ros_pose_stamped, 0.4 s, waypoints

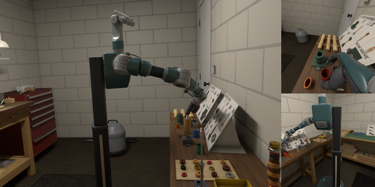R 554 101 99, -42 26 -87, 53 85 0, 60, tips 15 9 125, 23 84 125, 7 84 125, -10 40 66, -21 39 59. Base. Camera -112 -1448 515, 20 97 -14, 98 -21 -5
pose: {position: {x: 0.5545, y: 0.1008, z: 0.0993}, orientation: {x: -0.268, y: -0.929, z: -0.069, w: 0.247}}
gripper: {position: 0.0601}
thumb: {thumb_x: 0.0150, thumb_y: 0.0093, thumb_z: 0.1245}
index: {index_x: 0.0234, index_y: 0.0842, index_z: 0.1250}
middle: {middle_x: 0.0067, middle_y: 0.0845, middle_z: 0.1250}
ring: {ring_x: -0.0096, ring_y: 0.0400, ring_z: 0.0656}
little: {little_x: -0.0214, little_y: 0.0394, little_z: 0.0594}
base: {forward: 0.0000, left: 0.0000, turn_left: 0.000}

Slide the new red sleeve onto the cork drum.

pose: {position: {x: 0.5602, y: 0.1138, z: 0.0795}, orientation: {x: -0.269, y: -0.929, z: -0.071, w: 0.245}}
thumb: {thumb_x: 0.0150, thumb_y: 0.0090, thumb_z: 0.1245}
index: {index_x: 0.0234, index_y: 0.0844, index_z: 0.1250}
middle: {middle_x: 0.0066, middle_y: 0.0842, middle_z: 0.1251}
ring: {ring_x: -0.0097, ring_y: 0.0399, ring_z: 0.0649}
little: {little_x: -0.0207, little_y: 0.0395, little_z: 0.0595}
base: {forward: 0.0000, left: 0.0000, turn_left: -0.001}
